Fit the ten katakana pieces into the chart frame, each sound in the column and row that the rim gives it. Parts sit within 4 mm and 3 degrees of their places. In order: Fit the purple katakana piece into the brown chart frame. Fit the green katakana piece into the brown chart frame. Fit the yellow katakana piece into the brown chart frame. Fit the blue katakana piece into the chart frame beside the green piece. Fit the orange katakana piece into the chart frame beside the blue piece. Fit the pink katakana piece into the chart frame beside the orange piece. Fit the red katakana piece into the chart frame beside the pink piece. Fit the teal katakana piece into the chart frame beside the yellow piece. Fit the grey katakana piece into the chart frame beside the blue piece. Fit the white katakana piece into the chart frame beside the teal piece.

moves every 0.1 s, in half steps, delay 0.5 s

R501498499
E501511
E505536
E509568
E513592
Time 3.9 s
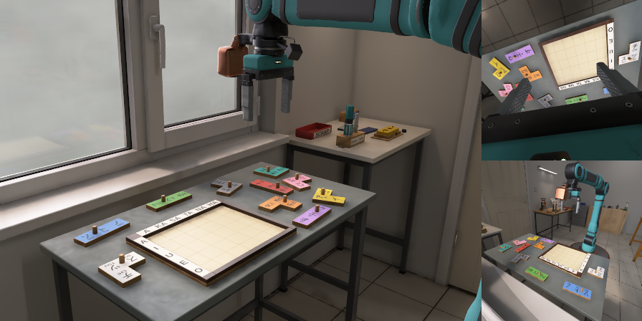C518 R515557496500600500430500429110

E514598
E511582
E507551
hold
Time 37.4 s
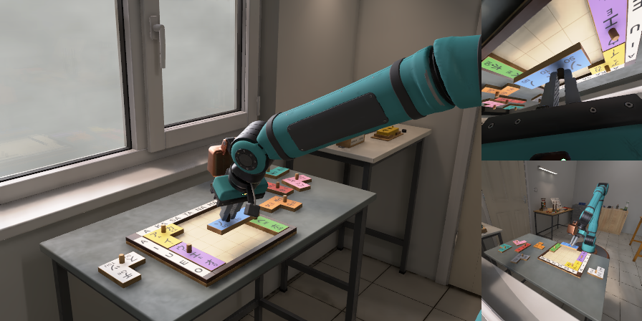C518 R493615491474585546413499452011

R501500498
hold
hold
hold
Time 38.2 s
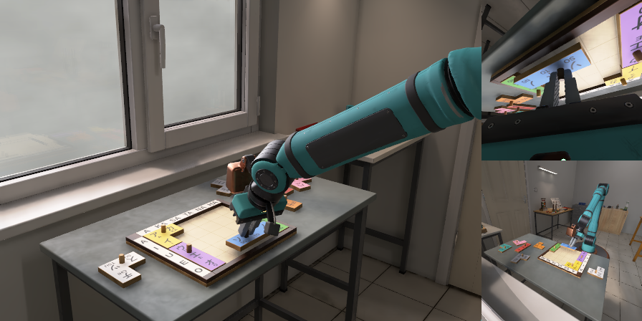C518 R504624490475585547412500453011

R501508498
R503510499
R503510499
R504508500
R504508500
R504508500
hold
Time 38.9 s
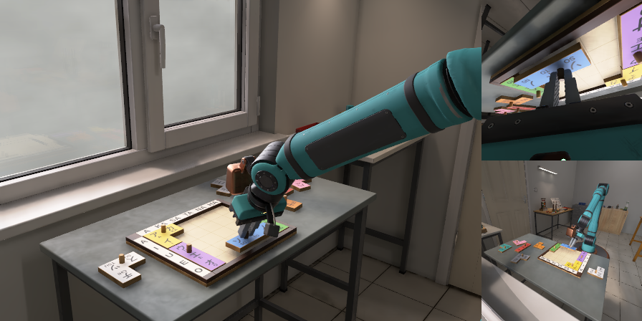C518 R503625490475585547412500453011

R503502499500500500524
hold
hold
hold
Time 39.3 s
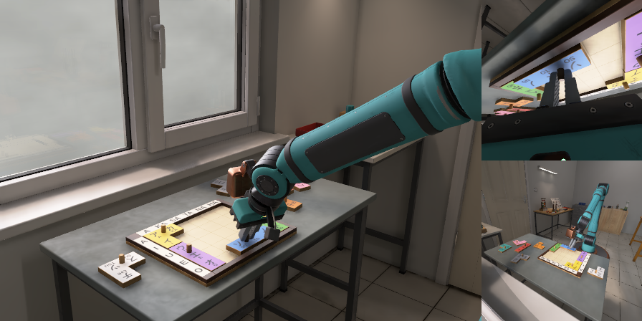C518 R504626490475585547412500453011

hold
hold
hold
hold
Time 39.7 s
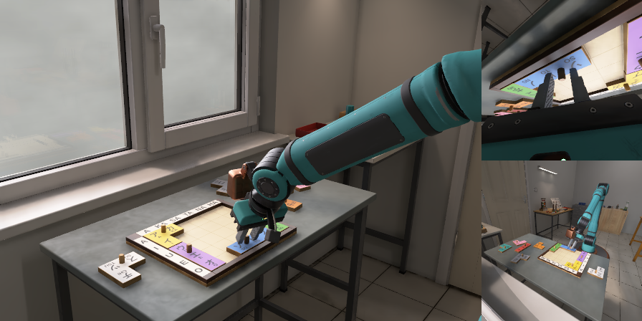C518 R504628490475585547412500453034

R501498498
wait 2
R502484501500498500500
R504466509500496500500
R515448531500490500500
R527442556500482500500
R538452579498474499500
R542470592498468499500
R546484599500466500500
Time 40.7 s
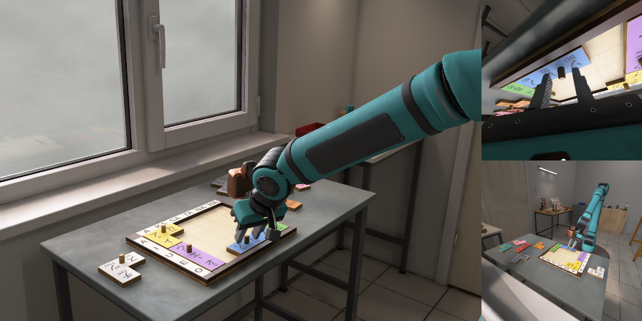C518 R504627490475585547412500453034

R548488602500464500500
R549492603501464498500
R548496602501464499500
R549500601501464499500
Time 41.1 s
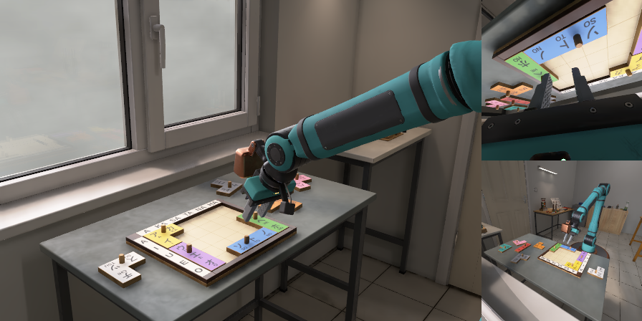C518 R509617501469585542419500442034

R549504602500464500500
R548510601500466500500
R547516598502466499500
R543520586501470497500
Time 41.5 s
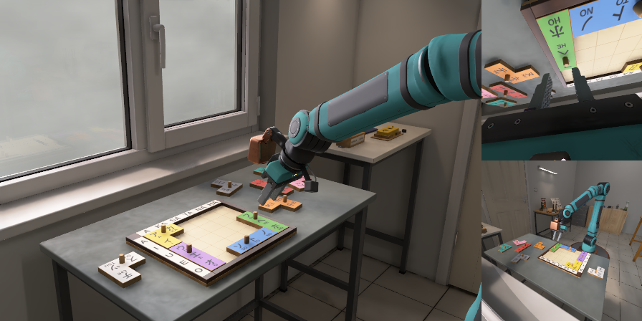C518 R518616521461586533435500424034

R534524570501476497500
R521524545500484500500
R511520524
R505512509502496499500
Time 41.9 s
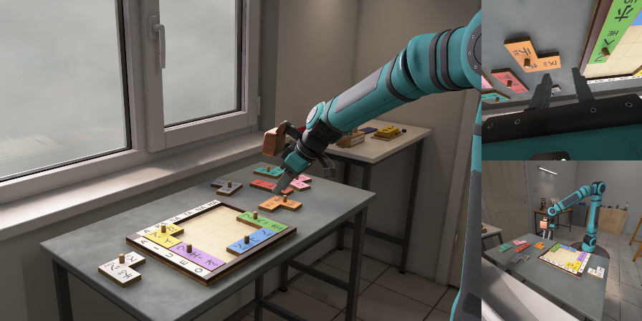C518 R526617538454586524451499413034

hold
hold
hold
hold
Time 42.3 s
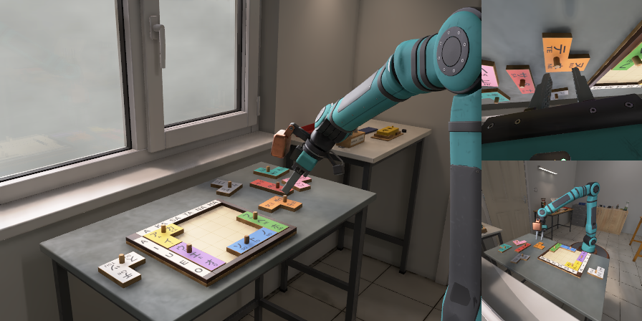C518 R533622553452586517467500406034

hold
hold
R499496496
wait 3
R496510499
R492522501
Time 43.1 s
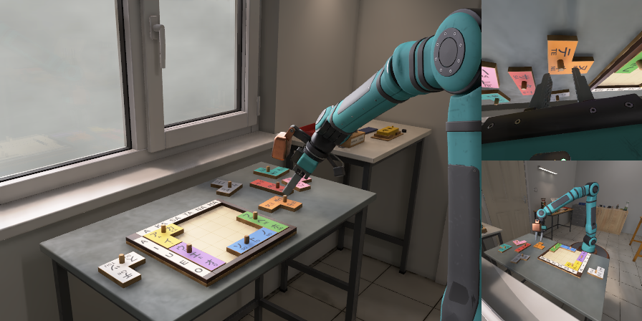C518 R534623554452586516469500405034

R490530501
R490528501
R494518500
hold
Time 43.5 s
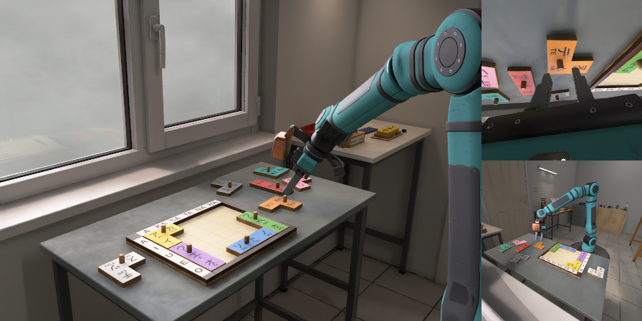C518 R533623554452586516469500405034

hold
hold
R499498498500500500466
hold
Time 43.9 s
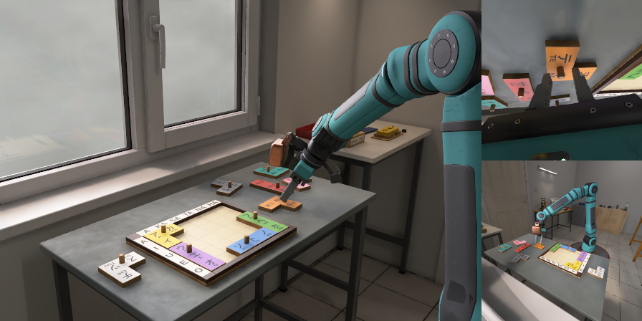C518 R531629555452586516469500405034

hold
hold
R501490497
R499478498
R497454492500506500500
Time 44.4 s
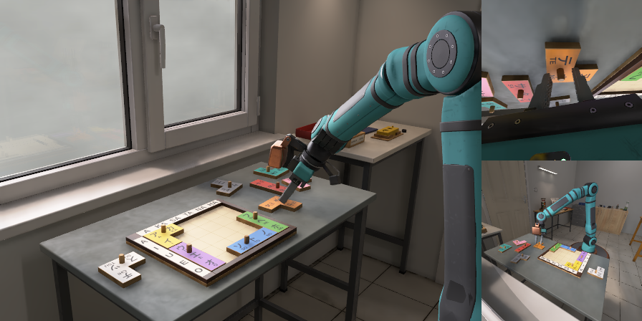C518 R531630555452586516469500405026

R493430485500512500500
R487422475500522500500
R481436466500530500500
R475456461501538502500
